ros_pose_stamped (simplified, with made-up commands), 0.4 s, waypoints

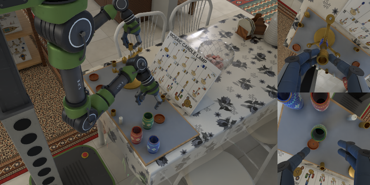R 434 -161 917, 0 0 -100, -56 83 1, 67, tips 0 -42 146, 12 42 147, -12 42 147. L 524 150 1038, -1 3 -100, 50 -86 -3, 18, tips 0 18 145, 12 -18 147, -12 -17 147. Base. Camera -96 -844 1892, 39 57 -72, 84 -54 3
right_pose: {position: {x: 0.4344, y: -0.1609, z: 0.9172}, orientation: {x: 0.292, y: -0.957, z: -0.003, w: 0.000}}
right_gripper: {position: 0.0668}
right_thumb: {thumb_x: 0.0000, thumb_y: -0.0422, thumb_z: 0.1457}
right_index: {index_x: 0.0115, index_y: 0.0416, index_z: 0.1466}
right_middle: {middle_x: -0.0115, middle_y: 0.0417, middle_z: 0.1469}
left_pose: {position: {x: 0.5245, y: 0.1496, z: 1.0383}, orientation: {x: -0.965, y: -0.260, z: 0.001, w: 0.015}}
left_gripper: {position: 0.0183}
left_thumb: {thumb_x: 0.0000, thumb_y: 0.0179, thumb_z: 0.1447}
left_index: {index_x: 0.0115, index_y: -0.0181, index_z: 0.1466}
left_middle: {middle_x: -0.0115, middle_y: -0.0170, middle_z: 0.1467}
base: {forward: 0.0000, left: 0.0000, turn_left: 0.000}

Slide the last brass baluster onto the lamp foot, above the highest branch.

right_pose: {position: {x: 0.4344, y: -0.1610, z: 0.9172}, orientation: {x: 0.292, y: -0.957, z: -0.003, w: 0.001}}
right_gripper: {position: 0.0674}
right_thumb: {thumb_x: 0.0000, thumb_y: -0.0425, thumb_z: 0.1457}
right_index: {index_x: 0.0115, index_y: 0.0415, index_z: 0.1465}
right_middle: {middle_x: -0.0115, middle_y: 0.0422, middle_z: 0.1469}
left_pose: {position: {x: 0.5246, y: 0.1497, z: 1.0160}, orientation: {x: -0.965, y: -0.260, z: 0.001, w: 0.015}}
left_gripper: {position: 0.0039}
left_thumb: {thumb_x: 0.0000, thumb_y: 0.0065, thumb_z: 0.1404}
left_index: {index_x: 0.0115, index_y: -0.0081, index_z: 0.1430}
left_middle: {middle_x: -0.0115, middle_y: -0.0065, middle_z: 0.1431}
